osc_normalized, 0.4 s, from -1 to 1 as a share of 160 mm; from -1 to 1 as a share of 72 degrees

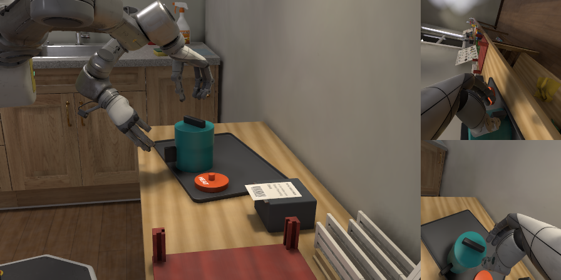R 507 -323 233, 0 0 -100, 97 24 1, 33, tips 14 26 134, 24 74 135, 6 76 135, -11 77 131. L 397 -266 91, 68 -4 -73, 6 100 0, 35, tips 14 -24 134, 26 -75 135, 8 -75 135, -11 -44 67. Camera 61 -1406 541, 40 85 -35, 91 -42 1

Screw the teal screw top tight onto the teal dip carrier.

[-0.005, -0.014, 0.016, 0.002, -0.001, 0.001, 0.04, -0.005, -0.029, 0.004, -0.004, 0.033, 0.001, 0.005, 0.021, 0.000, 0.005, 0.031, 0.002, -0.067, 0.110, 0.043, 0.000, 0.000, 0.000, 0.03, -0.005, 0.023, -0.004, -0.005, -0.027, -0.003, -0.005, -0.031, -0.004, 0.000, -0.003, 0.012]
